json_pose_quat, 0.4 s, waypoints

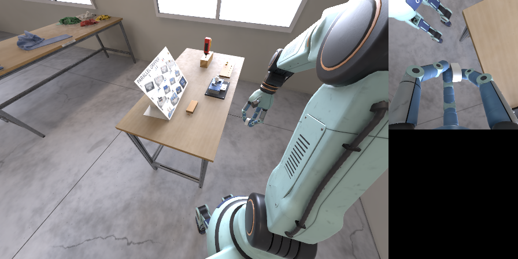R 317 -173 194, -18 29 -94, 98 -1 -19, 16, tips 0 -18 147, 0 19 146, -8 -8 144. Base. Camera 41 186 658, 55 -19 -81, -32 -95 0
{"arm": {"position": [0.317, -0.173, 0.194], "rotation": [0.167, -0.709, -0.684, -0.037], "gripper": 0.016, "thumb": [0.000, -0.018, 0.147], "index": [0.000, 0.019, 0.146], "middle": [-0.008, -0.008, 0.144]}, "base": [0.000, 0.000, 0.000]}

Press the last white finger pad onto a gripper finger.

{"arm": {"position": [0.318, -0.173, 0.193], "rotation": [0.167, -0.709, -0.684, -0.036], "gripper": 0.001, "thumb": [0.000, -0.017, 0.146], "index": [-0.015, 0.004, 0.135], "middle": [0.004, 0.000, 0.141]}, "base": [0.011, 0.069, -0.174]}
